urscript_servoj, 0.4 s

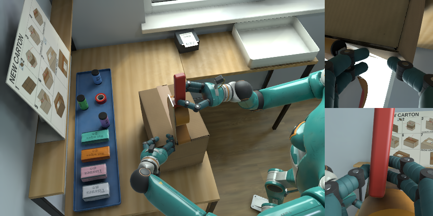R joints 73 8 -21 113 2 -51 112, 586 107 435, 78 59 21, 59 -80 5, 16, tips 0 -17 145, 12 17 147, -12 14 145. L joints 100 69 -75 65 -24 68 23, 628 175 250, 7 -87 -48, 96 20 -21, 25, tips 0 20 144, 12 -21 145, -12 -23 147. Torso joints 412. Base. Camera 437 638 1144, 22 -54 -81, -94 -35 -2
servoj([1.2714, 0.1356, -0.3671, 1.9648, 0.0368, -0.8941, 1.9480]) # right
rq_move(223) # right
set_thumb([0.000, -0.017, 0.145]) # right
set_index([0.012, 0.017, 0.147]) # right
set_middle([-0.012, 0.014, 0.145]) # right
servoj([1.7412, 1.2022, -1.3007, 1.1353, -0.4178, 1.1872, 0.4040]) # left
rq_move(204) # left
set_thumb([0.000, 0.020, 0.144]) # left
set_index([0.012, -0.021, 0.145]) # left
set_middle([-0.012, -0.023, 0.147]) # left
set_torso([0.412])
set_base([0.000, 0.000, 0.0000])

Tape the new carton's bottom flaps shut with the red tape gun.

servoj([1.3268, 0.1113, -0.4942, 1.9671, -0.0630, -0.9408, 1.8754]) # right
rq_move(253) # right
set_thumb([0.000, 0.010, 0.132]) # right
set_index([0.012, -0.007, 0.136]) # right
set_middle([-0.012, -0.001, 0.139]) # right
servoj([1.7383, 1.2007, -1.3096, 1.1415, -0.4316, 1.1777, 0.4053]) # left
rq_move(179) # left
set_thumb([0.000, 0.031, 0.147]) # left
set_index([0.012, -0.026, 0.148]) # left
set_middle([-0.012, -0.023, 0.146]) # left
set_torso([0.411])
set_base([0.000, 0.000, 0.0001])
